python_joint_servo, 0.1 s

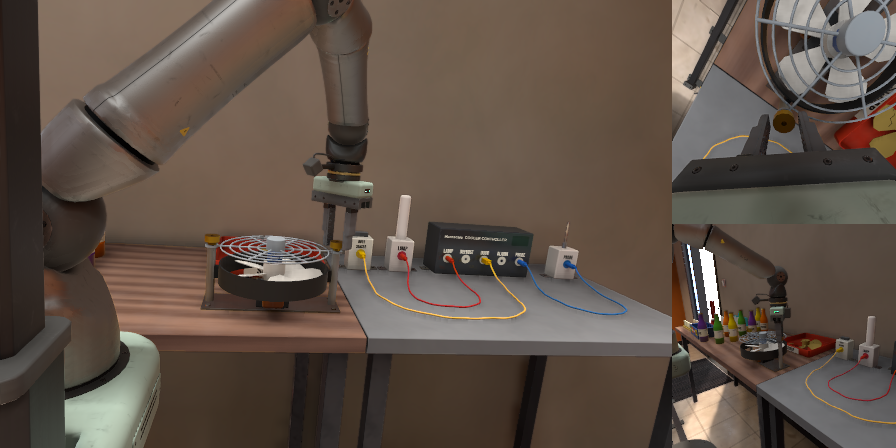R joints 85 40 55 99 -37 61 -150, 404 -374 932, 0 0 -100, 72 69 0, 35. Torso joints 475. Base. Camera -460 -207 1130, 97 -18 -18, -17 -98 9
arm.servo_j([1.478, 0.699, 0.968, 1.729, -0.652, 1.070, -2.624])
arm.gripper.move(0.035)
torso.move(0.475)
base.move(0.000, 0.000, 0.000)

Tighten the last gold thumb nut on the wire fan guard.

arm.servo_j([1.466, 0.689, 0.947, 1.730, -0.637, 1.060, -2.556])
arm.gripper.move(0.000)
